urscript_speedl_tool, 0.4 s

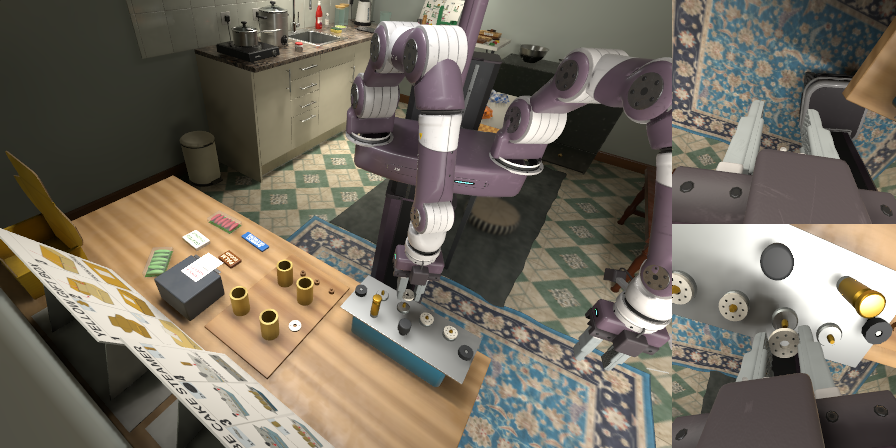R 203 607 497, 0 100 0, -100 0 9, 28. L 524 573 337, 0 100 0, -93 0 37, 38. Base. Camera 746, 4 64 77, 100 -6 0

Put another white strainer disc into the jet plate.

speedl(in_tool([0.001, 0.001, 0.071, 0.00, 0.00, 0.00]), a=5) # right
rq_move(202) # right
speedl(in_tool([0.001, 0.000, 0.001, 0.00, 0.00, 0.00]), a=5) # left
rq_move(153) # left
set_base([0.000, 0.000, 0.000])
